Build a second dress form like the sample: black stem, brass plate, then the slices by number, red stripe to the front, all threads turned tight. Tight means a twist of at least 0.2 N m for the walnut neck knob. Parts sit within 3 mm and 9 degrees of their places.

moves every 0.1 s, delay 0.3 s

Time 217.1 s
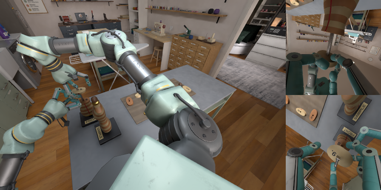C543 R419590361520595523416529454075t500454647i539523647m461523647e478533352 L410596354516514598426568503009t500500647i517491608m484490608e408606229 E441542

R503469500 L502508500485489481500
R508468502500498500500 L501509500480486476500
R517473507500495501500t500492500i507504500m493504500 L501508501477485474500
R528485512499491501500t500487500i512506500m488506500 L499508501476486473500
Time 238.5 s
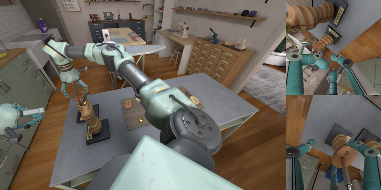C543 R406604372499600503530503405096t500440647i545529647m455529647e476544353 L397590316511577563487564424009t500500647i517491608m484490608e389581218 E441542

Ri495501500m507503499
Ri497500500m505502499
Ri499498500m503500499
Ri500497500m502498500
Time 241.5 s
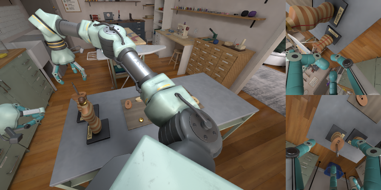C543 R413578373499600503535503406104t500440647i552530647m448530647e485528355 L397590316511577563487564424009t500500647i517491608m484490608e389581218 E441542

R562518507500486500500
R562518506500485500500
R561519506500485499500
R561518506500485499500
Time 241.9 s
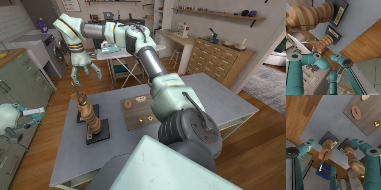C543 R430583375498600503548503413104t500440647i552530647m448530647e501531362 L397590316511577563487564424009t500500647i517491608m484490608e388581218 E441542

R561518506500485500500
R562518506500485500500
R562519506500485500500
R562518506500486500500
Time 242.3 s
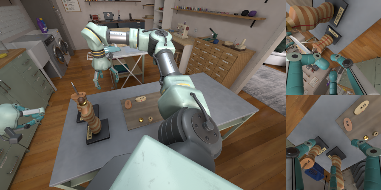C543 R454590378498600503565504424104t500440647i552530647m448530647e529537368 L397590316511577563487564424009t500500647i517491608m484490608e388581218 E441542

R562518505500486500500
R562518506500486500500
R562518506500485500500
R563519506500485500500
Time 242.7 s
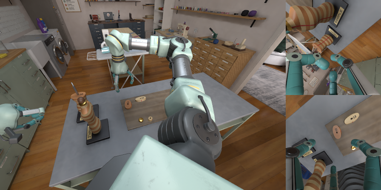C543 R473596381497600502576504435104t500440647i552530647m448530647e544543367 L397590316511577563487564424009t500500647i517491608m484490608e388581218 E441542

R563519505501485500500
R563518505501486500500
R562518505501485500500
R563518506500485499500e540525471
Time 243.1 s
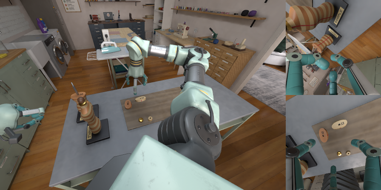C543 R494603383496600502586505450104t500440647i552530647m448530647e564552361 L397590316511577563487564424009t500500647i517491608m484490608e388581218 E441542

R563519506500485499500
R563518506500486500500
R563518505500485500500
R564518505500485500500e529510469
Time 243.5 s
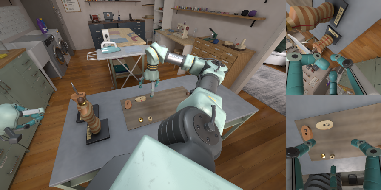C543 R516610385495600502594505466104t500440647i552530647m448530647e581562351 L397590316511577563487564424009t500500647i517491608m484490608e388581218 E441542

R564518505500485500500
R564518506501485500500
R564518506501485500500
R564518505501485500500e517501477
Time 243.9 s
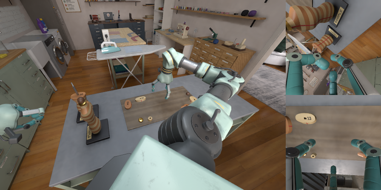C543 R541618388494600500599506486104t500440647i552530647m448530647e595568337 L396590316511577563487564424009t500500647i517491608m484490608e388581218 E441542

R564518505500486500500e513502481
R564518505500486500500e509502487
R564518506500485500500e507498489
R562518505500486500500e504498494
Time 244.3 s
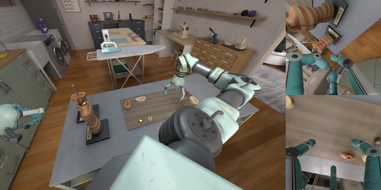C543 R560625390494600500600506501104t500440647i552530647m448530647e601568330 L396590316511577563487564424009t500500647i517491608m484490608e388581218 E441542

R556516505500487500500e501498498
R546512503501490500500e500500500
R533508502501492500500e499500502
R520504500e498502504
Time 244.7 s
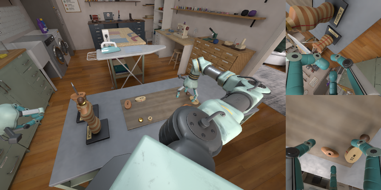C543 R582631393493600498598507519104t500440647i552530647m448530647e604568325 L396590316511577563487564424009t500500647i517491608m484490608e387581218 E441542

Re498500504
R502499499500499499500
hold
hold
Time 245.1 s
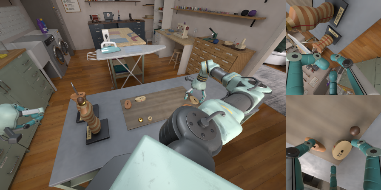C543 R596635394493600498596507529104t500440647i552530647m448530647e604568325 L396590316511577563487564424009t500500647i517491608m484490608e387581218 E441542

R500498499
hold
hold
hold
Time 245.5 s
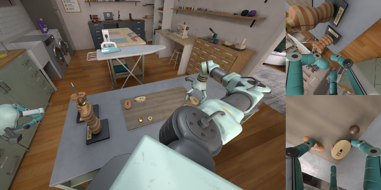C543 R596636394494600497595506529104t500440647i552530647m448530647e604568325 L396590316511577563487564424009t500500647i517491608m484490608e387581218 E441542

hold
hold
hold
R499498499
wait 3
R500503499
R500509499501500501500
R500516499501499501500
R501520498
